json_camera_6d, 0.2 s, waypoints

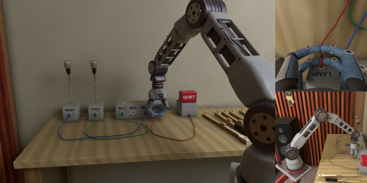R 103 126 1113, 0 98 20, -99 4 -17, 0, tips 18 -7 130, 18 6 131, -18 11 129, -18 -9 129. Base. Camera 396, 0 -98 -22
{"arm": {"position": [0.103, 0.126, 1.113], "rotation": [0.170, 0.200, -0.965, -0.985, 0.039, -0.166], "gripper": 0.000, "thumb": [0.018, -0.007, 0.130], "index": [0.018, 0.006, 0.131], "middle": [-0.018, 0.011, 0.129], "ring": [-0.018, -0.009, 0.129]}, "base": [0.000, 0.000, 0.000]}

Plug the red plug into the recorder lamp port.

{"arm": {"position": [0.103, 0.127, 1.111], "rotation": [0.171, 0.201, -0.965, -0.985, 0.039, -0.167], "gripper": 0.000, "thumb": [0.018, 0.004, 0.121], "index": [0.018, -0.013, 0.116], "middle": [-0.018, -0.007, 0.117], "ring": [-0.018, 0.008, 0.117]}, "base": [0.000, 0.000, -0.001]}
